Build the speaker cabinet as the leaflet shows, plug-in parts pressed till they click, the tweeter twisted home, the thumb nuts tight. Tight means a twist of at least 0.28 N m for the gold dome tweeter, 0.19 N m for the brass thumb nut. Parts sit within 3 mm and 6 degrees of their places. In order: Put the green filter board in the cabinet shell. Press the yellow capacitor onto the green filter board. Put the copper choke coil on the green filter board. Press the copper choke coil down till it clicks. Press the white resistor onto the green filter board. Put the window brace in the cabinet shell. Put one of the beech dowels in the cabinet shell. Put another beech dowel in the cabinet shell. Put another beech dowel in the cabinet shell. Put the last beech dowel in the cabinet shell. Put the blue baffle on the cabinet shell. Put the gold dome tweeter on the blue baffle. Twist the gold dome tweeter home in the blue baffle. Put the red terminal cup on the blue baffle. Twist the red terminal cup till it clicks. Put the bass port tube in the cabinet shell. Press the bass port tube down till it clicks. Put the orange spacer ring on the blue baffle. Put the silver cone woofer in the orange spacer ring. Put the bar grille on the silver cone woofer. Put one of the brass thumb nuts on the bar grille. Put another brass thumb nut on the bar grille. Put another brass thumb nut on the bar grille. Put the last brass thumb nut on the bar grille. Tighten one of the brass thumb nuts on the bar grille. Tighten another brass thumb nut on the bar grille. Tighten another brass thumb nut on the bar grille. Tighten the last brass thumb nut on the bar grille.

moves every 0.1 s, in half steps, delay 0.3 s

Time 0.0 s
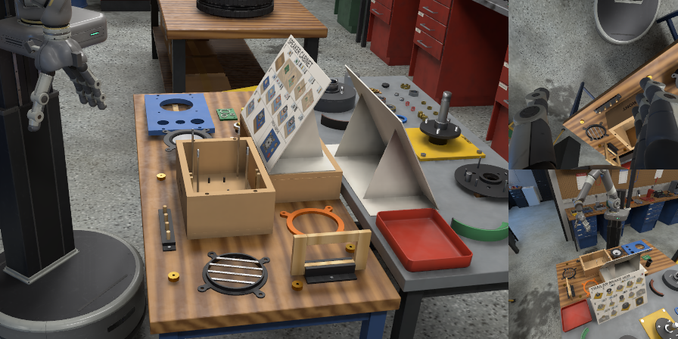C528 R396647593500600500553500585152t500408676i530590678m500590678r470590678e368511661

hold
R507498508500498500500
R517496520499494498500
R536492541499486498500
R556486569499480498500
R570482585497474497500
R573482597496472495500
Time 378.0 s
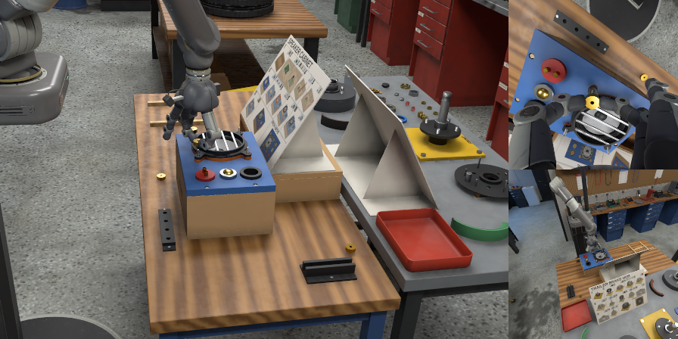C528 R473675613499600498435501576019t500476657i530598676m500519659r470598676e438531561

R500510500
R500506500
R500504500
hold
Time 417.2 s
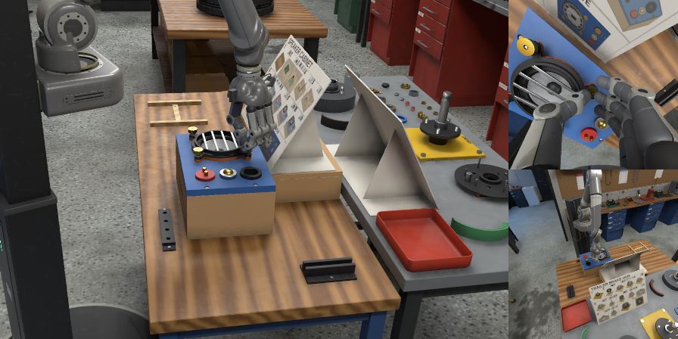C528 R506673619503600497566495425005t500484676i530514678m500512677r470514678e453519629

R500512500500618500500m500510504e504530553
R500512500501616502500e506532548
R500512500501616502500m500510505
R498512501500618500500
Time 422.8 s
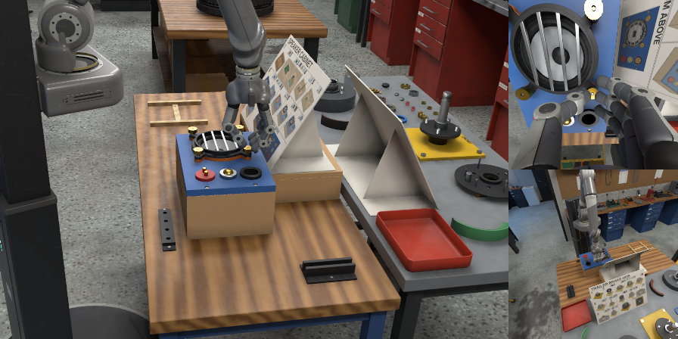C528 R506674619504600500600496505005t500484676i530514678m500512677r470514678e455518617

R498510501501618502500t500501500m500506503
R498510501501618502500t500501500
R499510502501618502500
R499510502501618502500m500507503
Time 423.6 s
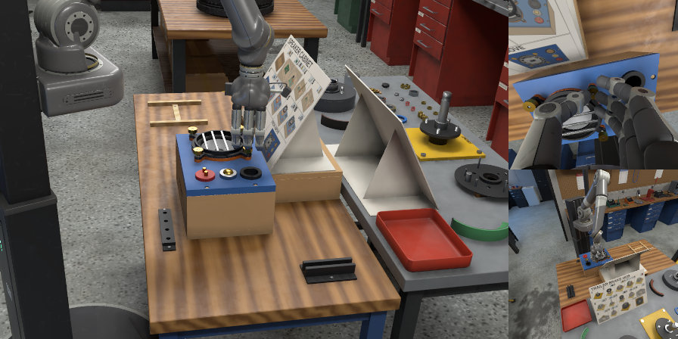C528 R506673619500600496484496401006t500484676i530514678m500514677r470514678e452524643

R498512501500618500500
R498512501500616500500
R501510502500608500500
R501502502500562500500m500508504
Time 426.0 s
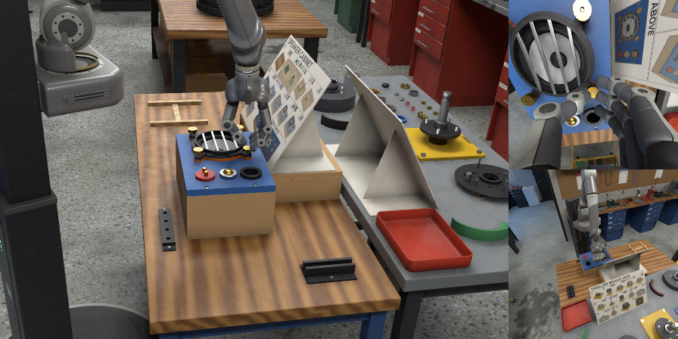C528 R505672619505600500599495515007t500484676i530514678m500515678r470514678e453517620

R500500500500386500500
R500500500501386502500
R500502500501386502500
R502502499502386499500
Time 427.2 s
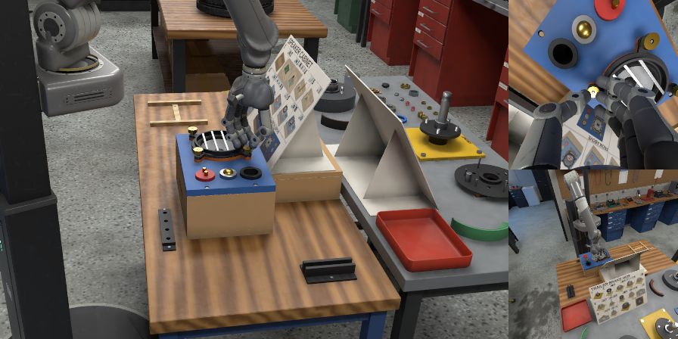C528 R506673619496600503419495558007t500484676i530514678m500515678r470514678e459522590

R500508500500500500500
R500514500500508500500
R498512501500550500500
R500506500500594500500
R500506500500612500500
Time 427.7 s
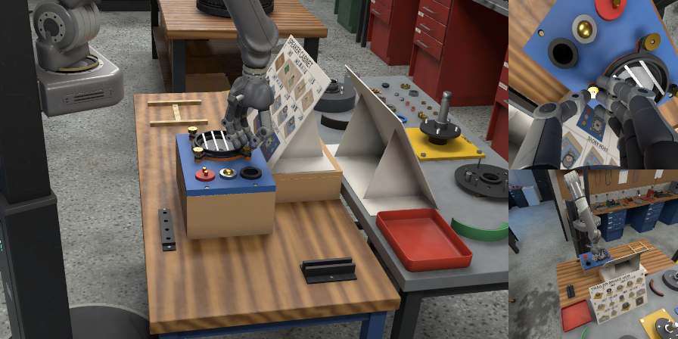C528 R506673619496600503418495557007t500484676i530514678m500515678r470514678e460522590

R500506500500616500500
R500506500500618500500t500499500
R498506501500618500500
R500506500498618501500
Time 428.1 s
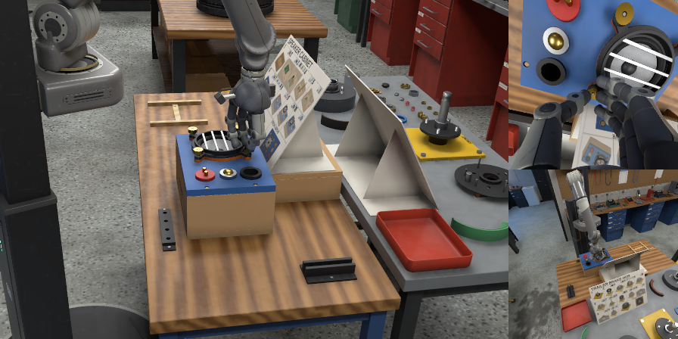C528 R506674619498600504464495593007t500484676i530514678m500514678r470514678e459521596

R500506500498618501500
R498506501500618500500
R498506501500618500500m500500501
R498506501500616500500
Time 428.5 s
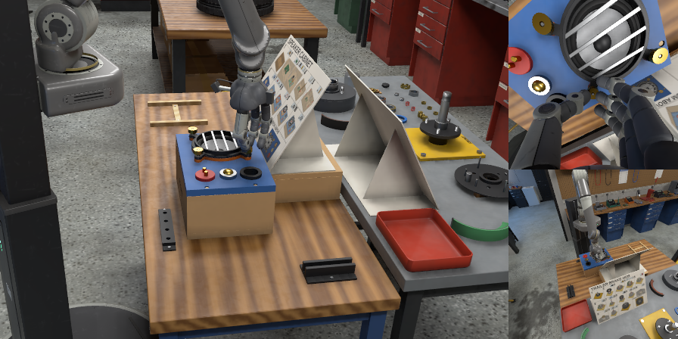C528 R506674619502600504550496587007t500484676i530514678m500514678r470514678e457519606

R499506502500616500500
R499506502501618502500
R500506500501618502500t500501500
R500506500498618501500
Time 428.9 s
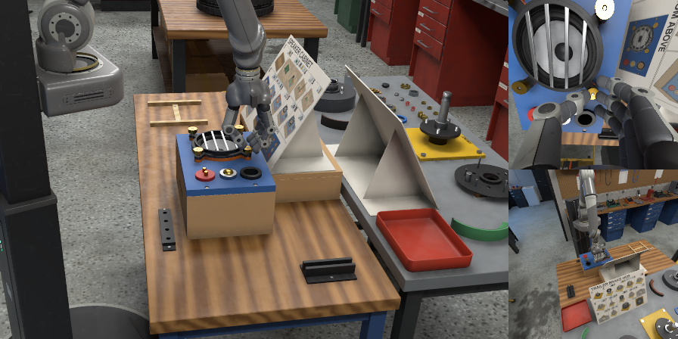C528 R506674619505600501599495516007t500483676i530514678m500514678r470514678e455518617

R498506501498618501500m500501501
R499506502500616500500
R498508501500618500500
R500508500501618502500
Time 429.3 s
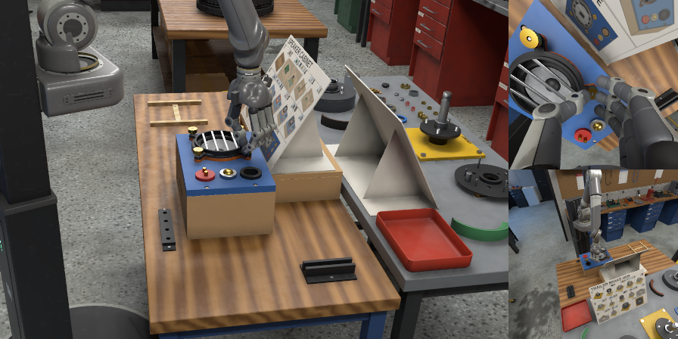C528 R506674619503600497574496433007t500483676i530514678m500513678r470514678e454520631

R499508502501618502500
R498508501500616500500
R500508500500616500500
R501508502500618500500
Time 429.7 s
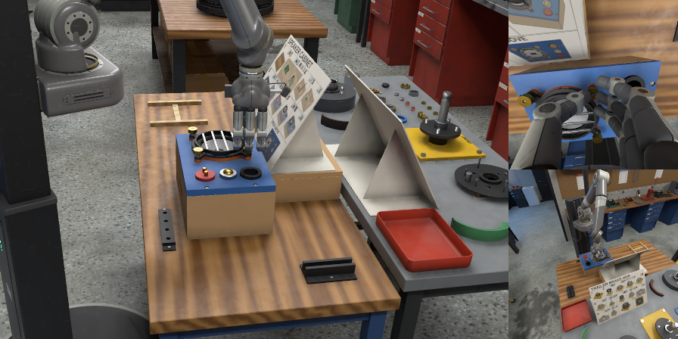C528 R506674619500600496495496400007t500484676i530514678m500514678r470514678e452525644

R501508502500618500500
R500508500500616500500
R500506500500608500500
R501498502500562500500
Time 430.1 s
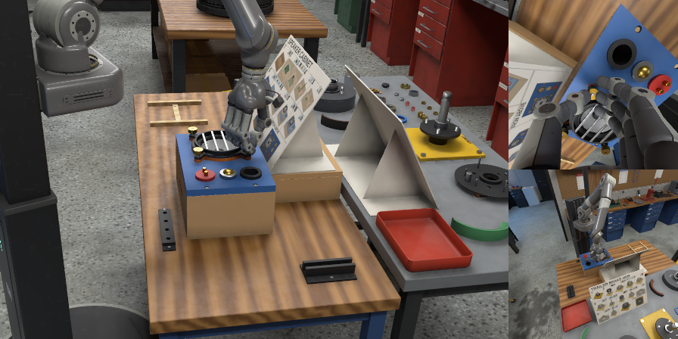C528 R506674619497600497419496442007t500484676i530514678m500514678r470514678e452532656

R501490502500506500500m500501501
R498490501502448499500
R498494501502406499500m500499499
R500498500500388500500
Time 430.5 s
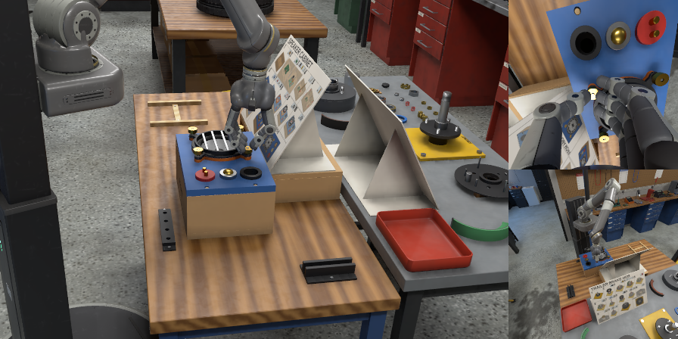C528 R506674619496600500400496508007t500484676i530514678m500514678r470514678e451539665

R501500502500386500500
R501500502500386500500
R498500501500386500500
R498500501500386500500
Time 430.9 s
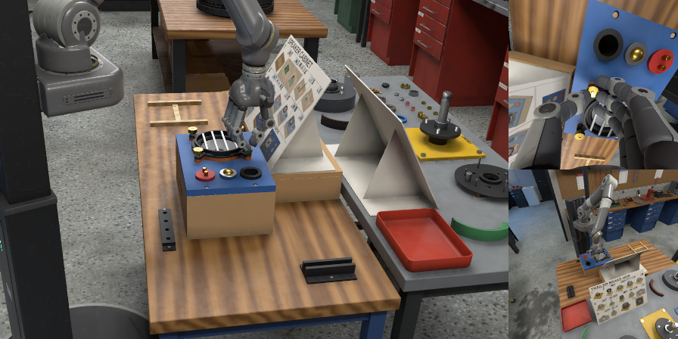C528 R506673619496600498413496450006t500484676i530514678m500514678r470514678e450532657

R500500500500386500500
R499500498500386500500
R499498498500386500500
R500498500502386499500
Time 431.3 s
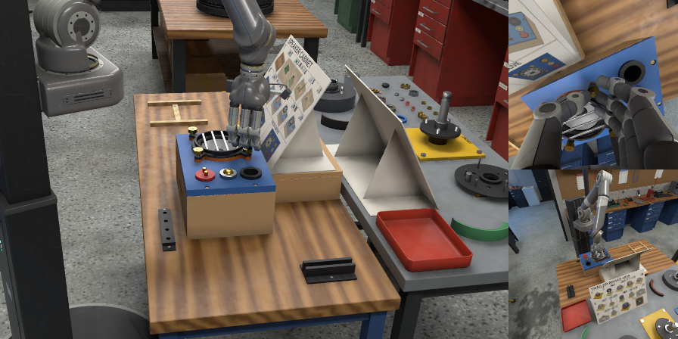C528 R506673619499600496484495401006t500484676i530514678m500514678r470514678e451525646

R498500501502388499500
R499500498500386500500
R499500498500386500500
R499500498500388500500
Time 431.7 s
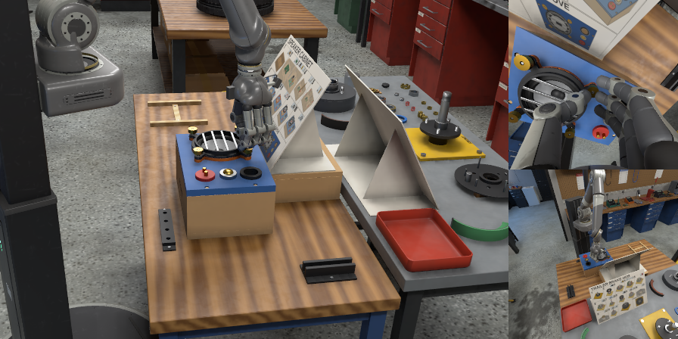C528 R506673619502600496558495418006t500484676i530514678m500514678r470514678e452520633

R499500498500388500500
R500500500501386502500
R502500499501386502500
R501500498500386500500
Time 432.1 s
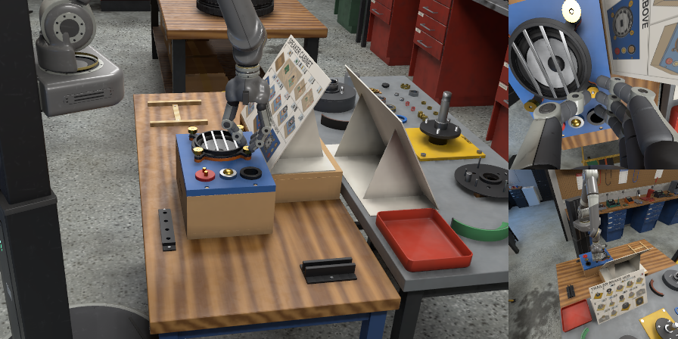C528 R506673619504600499600495492006t500484676i530514678m500514678r470514678e453518621

R499500498500386500500
R500500500500386500500
R502500499501386502500
R502500499501386502500
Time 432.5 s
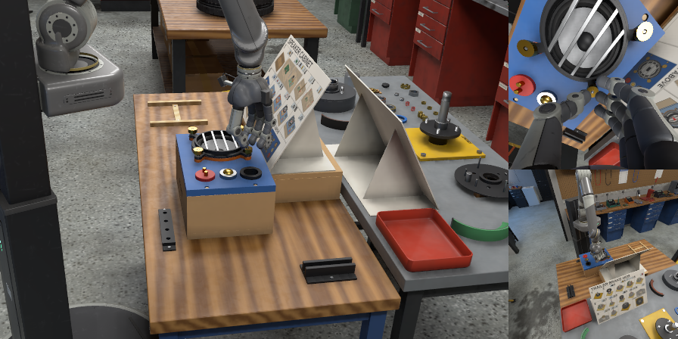C528 R506673619503600503569496572006t500484676i530514678m500514678r470514678e455518609

R500500500500386500500
R498502501500388500500
R501500502500396500500
R502500501500434500500
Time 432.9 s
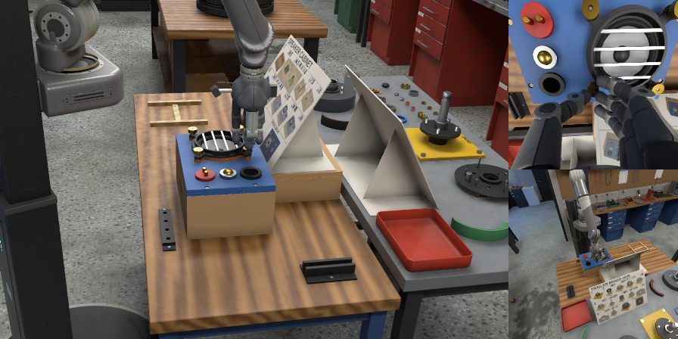C528 R506673619499600504477496597006t500484676i530514678m500514678r470514678e457519598

hold
hold
hold
hold
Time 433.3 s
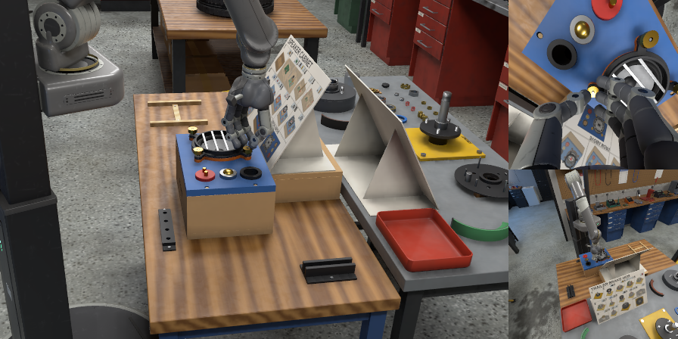C528 R506673619497600502419496558006t500484676i530514678m500514678r470514678e459522592

hold
R500508500
R500516500500508500500
R500512500500548500500
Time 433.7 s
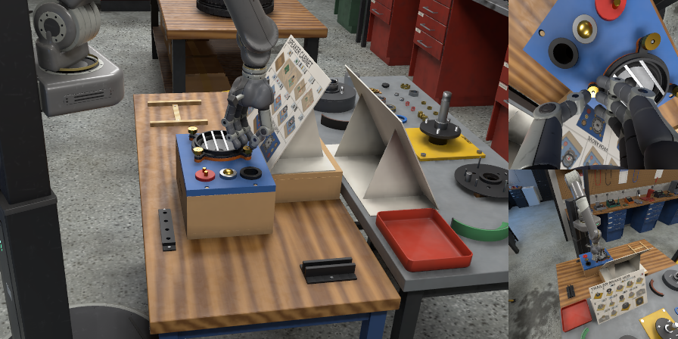C528 R506673619497600502418496557006t500484676i530514678m500514678r470514678e459522592

R499508498500594500500m500501501
R499508498500614500500
R499508498500616500500t500499500m500502502
R499508498500616500500
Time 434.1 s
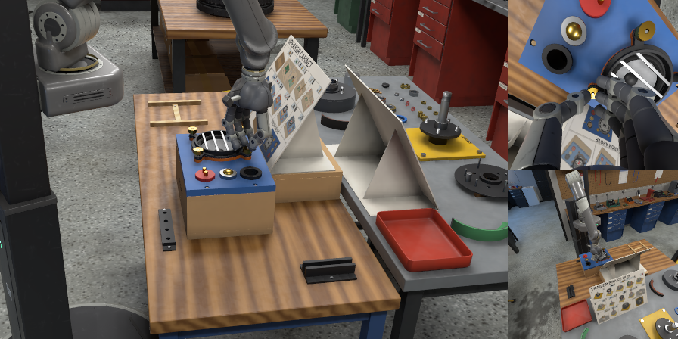C528 R506674619497600503435496576006t500484676i530514678m500513677r470514678e460522593

R500508500500618500500m500502503
R500508500500618500500m500503503
R498508499498618501500
R498508499498616501500m500505503
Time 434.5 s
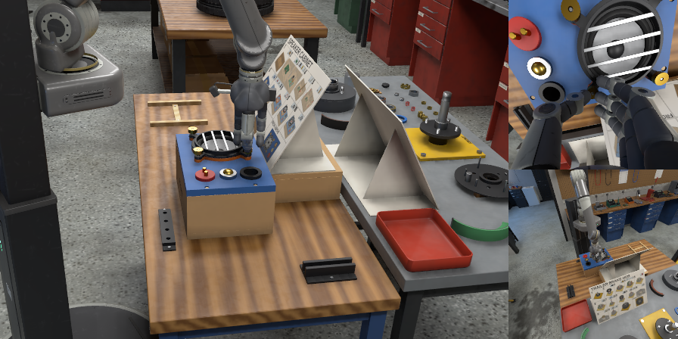C528 R506674619501600505518495598006t500484676i530514678m500513676r470514678e458520601

R498508501501616502500m500505503
R498508501501618502500
R498508501499618502500t500501500m500506503
R498510501499616502500m500506504
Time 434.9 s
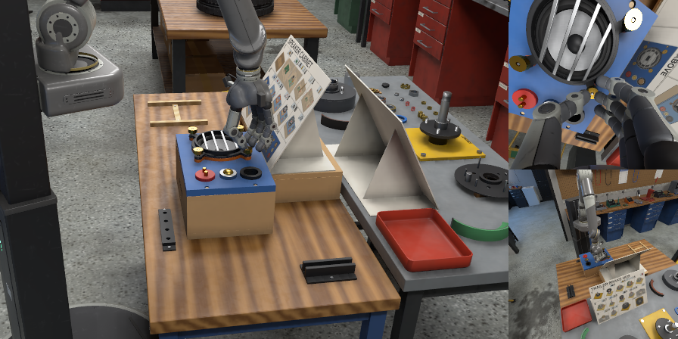C528 R506674619504600502588495548005t500483676i530514678m500512677r470514678e456518612

R498510501498618501500m500506504
R498510501498618501500m500507504
R498510501501616502500
R498510501501616502500
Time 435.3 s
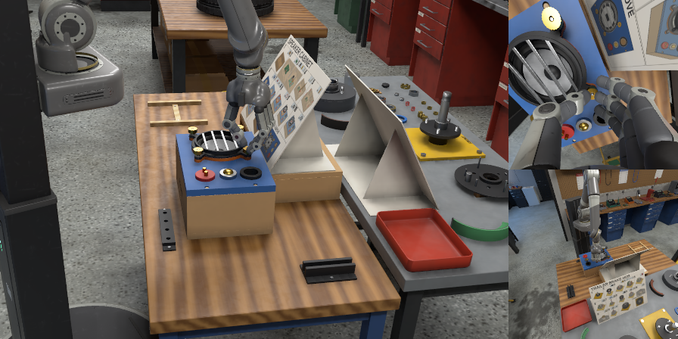C528 R506674619504600499596496472005t500484676i530514678m500512677r470514678e454519624

R498512501501618502500m500507503
R498512501501618502500
R498512501501616502500m500508503
R498512501500616500500m500508504
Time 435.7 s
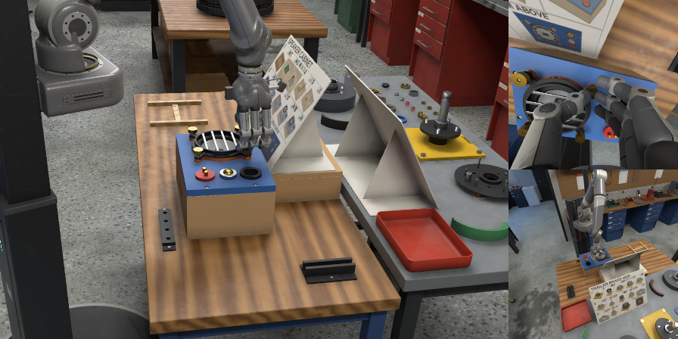C528 R506674619502600496528495404005t500484676i530514678m500513678r470514678e452522638

R498512501500618500500
R499512502501618502500
R499512502501616502500m500508504
R498512501500616500500
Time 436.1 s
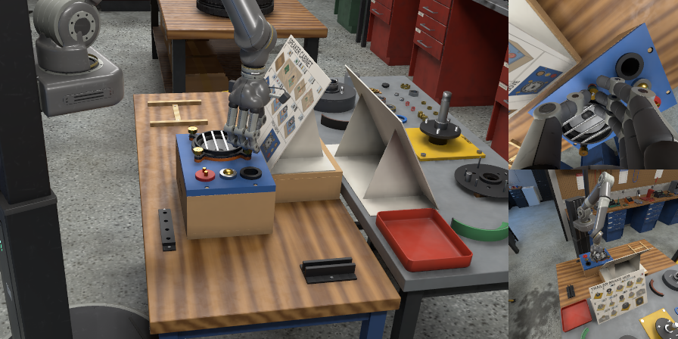C528 R506674619498600496443495418006t500484676i530514678m500513678r470514678e451529651

R499510502501608498500m500509504
R499502502502562499500
R499494502500506500500
R500494500500448500500m500503501
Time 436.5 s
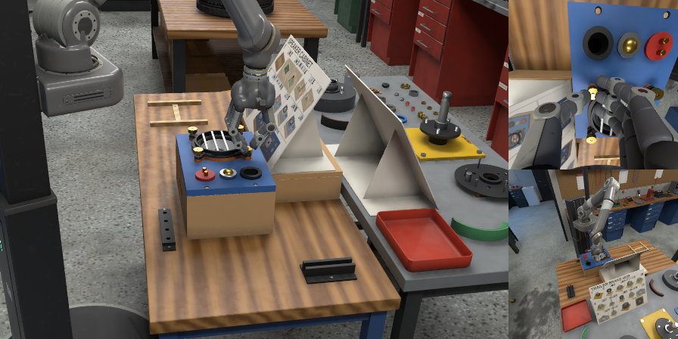C528 R506674619495600499400495492006t500484676i530514678m500513678r470514678e451538663

R498496501500406500500m500495497
R500498500500388500500m500493497
R501500502500386500500
R499500502502386499500m500497499
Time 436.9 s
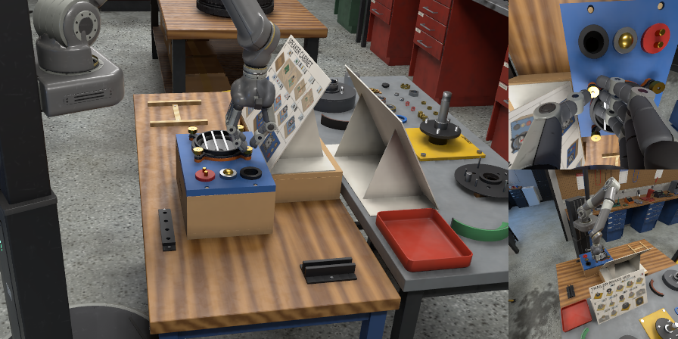C528 R506673619495600499402495481013t500484676i530514678m500521681r470514678e450538664

R498498501502386499500
R499498498500386500500
R500500500500386500500
R499500502500386500500
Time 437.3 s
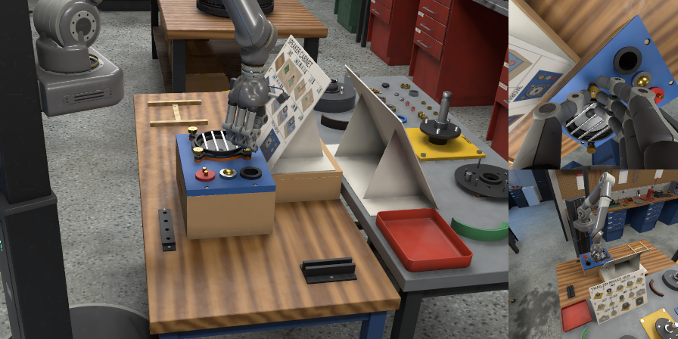C528 R506673619498600496453496412007t500484676i530514678m500515679r470514678e451529653

R498500501500386500500
R499500498500386500500
R499500498502388499500
R499500498502388499500
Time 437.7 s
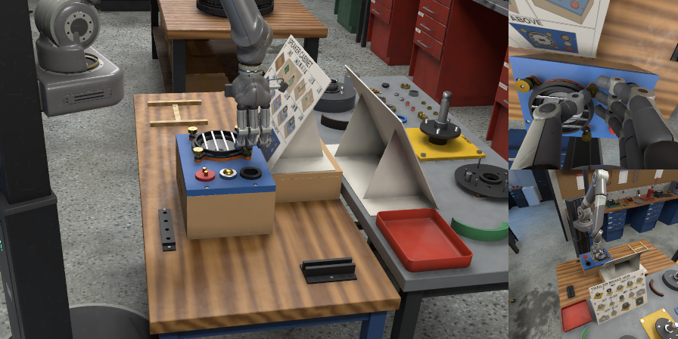C528 R506673619501600495538495408007t500484676i530514678m500514678r470514678e451523641

R499498498500386500500
R499500498500386500500
R500500500500386500500
R499500498501386502500
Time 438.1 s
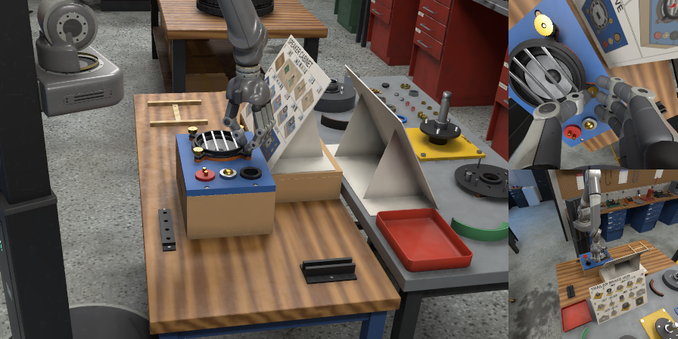C528 R506673619504600499596495471007t500484676i530514678m500514678r470514678e453519627

R501500498501386502500
R502500499500388500500
R500500500500388500500
R500500500500386500500
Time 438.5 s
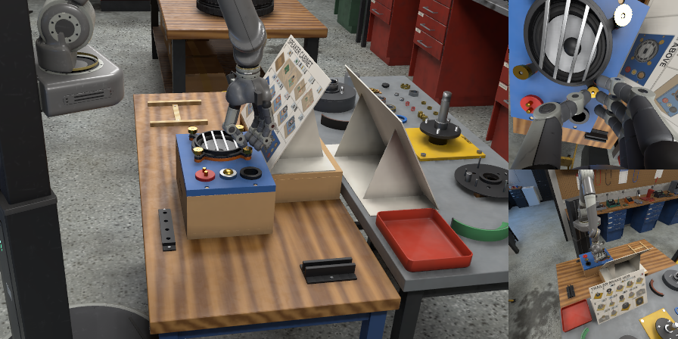C528 R506673619503600502583496556007t500484676i530514678m500514678r470514678e454517615

R502500499500386500500
R502500499500386500500
R500502500501386502500
R500502500501386502500
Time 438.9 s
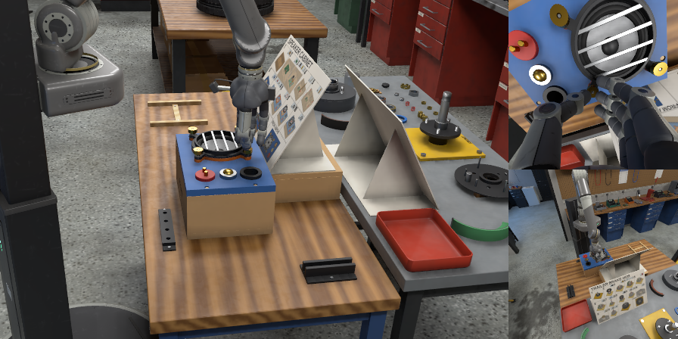C528 R506673619501600504510496599007t500484676i530514678m500514678r470514678e456518604

R502500499500394500500
R500500500500436500500
R499500502500480500500
hold
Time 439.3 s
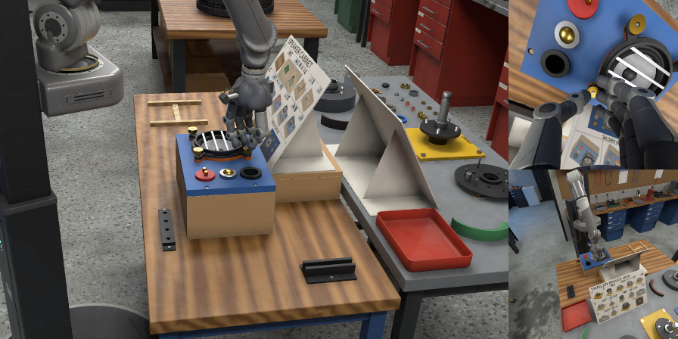C528 R506673619497600503438496578007t500484676i530514678m500514678r470514678e459521594

R500500500
R499502498
R500512500
R500520500500508500500
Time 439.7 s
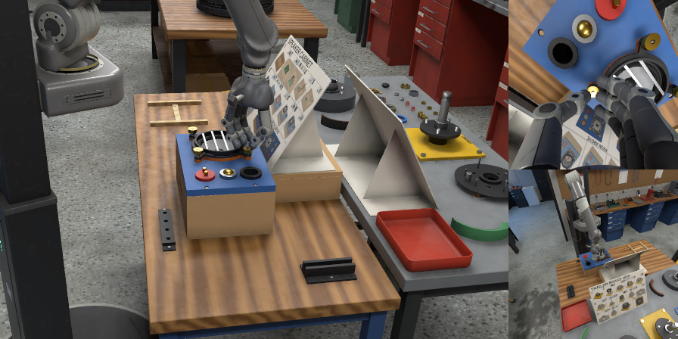C528 R506673619496600502418496557007t500484676i530514678m500514678r470514678e459522592

R500514500500550500500
R499510498500594500500
R500510500500612500500t500499500
R500510500500616500500
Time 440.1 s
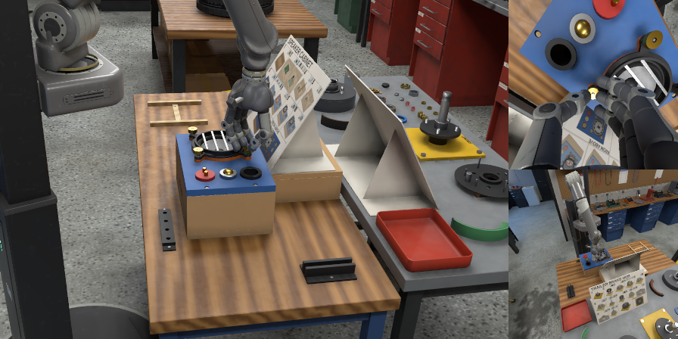C528 R506675619496600503423496563007t500484676i530514678m500514678r470514678e460523592

R500510500500618500500
R498510501500618500500t500499501
R498510501500618500500m500500501
R498510501500618500500t500502499i500499499r500499499
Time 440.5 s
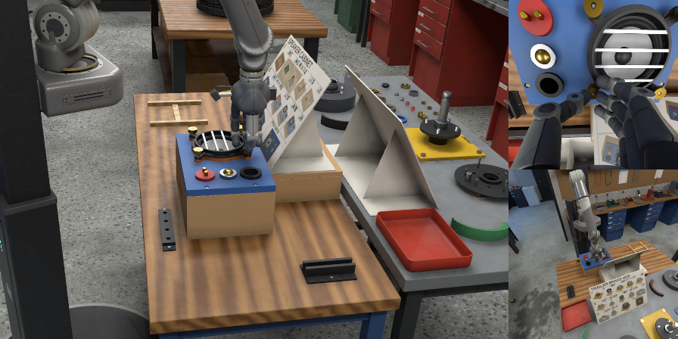C528 R506675619500600505496495600007t500484675i530514678m500514677r470514678e459520599

R498510501501616502500t500507497i500496499m500497499r500497499
R498510501501618502500t500511495i500494498m500495498r500495498
R498510501499618502500t500511495r500495498e498508570
R499510502498616501500t500510496i500496498m500494498r500496498e497510572
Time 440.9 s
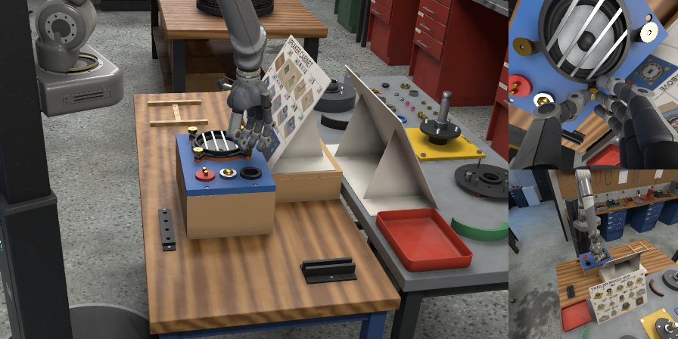C528 R506675619504600503575495566007t500484675i530513677m500514677r470513677e457519610

R499510502500618500500i500498499r500498499e498514568
R501510502500618500500t500508497r500499500e497516566
R501510502501618502500e498520568
R501510502501618502500e499524567
